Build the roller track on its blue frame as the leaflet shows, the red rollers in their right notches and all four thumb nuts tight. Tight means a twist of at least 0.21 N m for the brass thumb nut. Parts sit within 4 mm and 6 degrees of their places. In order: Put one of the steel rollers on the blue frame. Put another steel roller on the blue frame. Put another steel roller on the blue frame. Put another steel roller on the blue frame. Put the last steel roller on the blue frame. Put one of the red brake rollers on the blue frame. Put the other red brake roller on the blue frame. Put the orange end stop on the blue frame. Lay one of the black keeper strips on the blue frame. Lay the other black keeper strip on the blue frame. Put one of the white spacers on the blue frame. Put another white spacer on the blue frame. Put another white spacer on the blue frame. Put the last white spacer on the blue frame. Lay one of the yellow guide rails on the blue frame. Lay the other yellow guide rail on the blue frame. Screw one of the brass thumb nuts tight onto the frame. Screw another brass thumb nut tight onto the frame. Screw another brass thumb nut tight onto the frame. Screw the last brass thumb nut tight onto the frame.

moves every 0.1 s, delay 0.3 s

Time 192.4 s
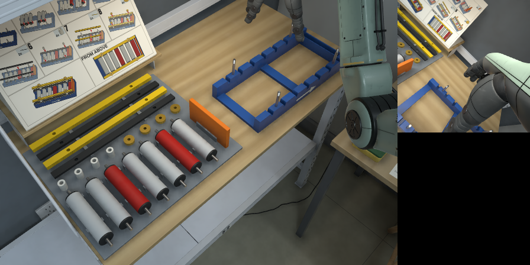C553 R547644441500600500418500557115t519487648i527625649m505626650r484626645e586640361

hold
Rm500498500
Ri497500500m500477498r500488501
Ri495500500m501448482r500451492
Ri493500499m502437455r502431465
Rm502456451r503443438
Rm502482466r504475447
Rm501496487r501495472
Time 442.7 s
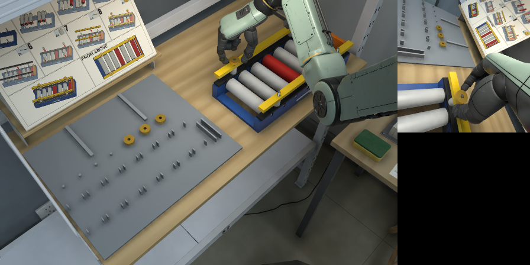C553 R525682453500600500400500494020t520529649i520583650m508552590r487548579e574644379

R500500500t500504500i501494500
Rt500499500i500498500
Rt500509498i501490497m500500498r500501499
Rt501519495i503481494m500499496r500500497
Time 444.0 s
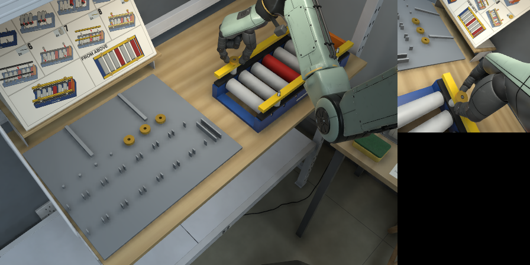C553 R525681453500600500404500527011t518535648i522576650m508552581r486549572e575649372

R501500501501519500500m500502498r500501498
R500500500501518500500t504514496i502486496r500502498
R500500500500517500500t504517495i502483495
R501500500500515500500t505520494i503481494
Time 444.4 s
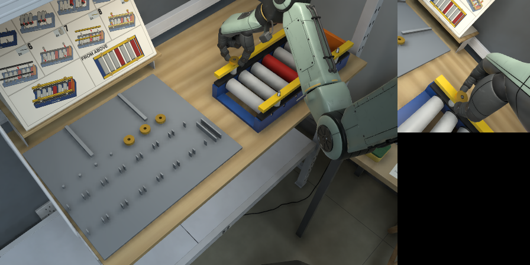C553 R525682453500600500417500556011t519535648i521577650m508553577r486550569e576652364

R500500500501514500500t505523493i503478493
R500500500501514500500t505526491i504475491
R500499500500514499500t506529490i504473490
R501500501500513499500
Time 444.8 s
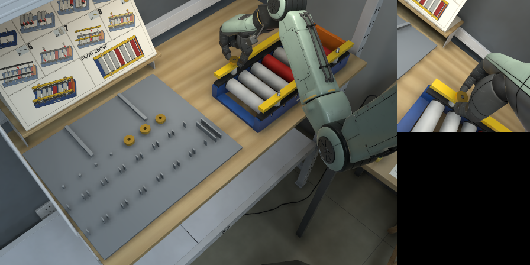C553 R525682453500600500433500575011t518535648i521576650m508554576r486552567e575654358

R501500501500512500500t508528490
R501499500500512500500
R501500500500512500500
R500500500500511500500
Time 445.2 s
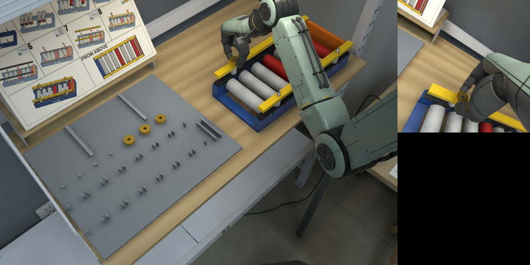C553 R525682453500600500450500586011t517535648i521576650m508554575r486552567e574655355

R500500500500511500500
R501500500500511499500
R501500500500511499500
R501500500500511500500
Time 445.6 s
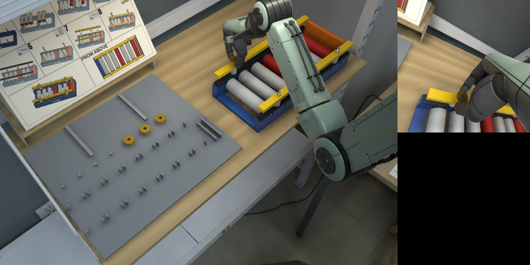C553 R525682453500600500465500594011t518535648i521576650m508554575r486552567e574656354

R501499500500510500500t510529490
R501500500500506500500
hold
hold
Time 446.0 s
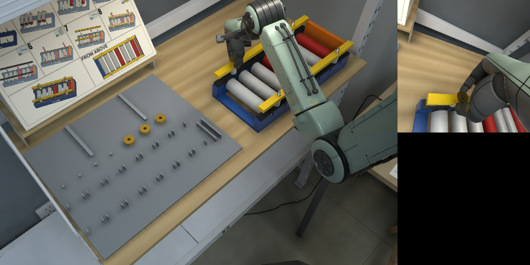C553 R525682453500600500480500598011t516535648i521576650m508554575r486552567e572656353

R501500500500506499500
R501500500500510499500t512529490
R501500500500512500500
R501499500500512500500
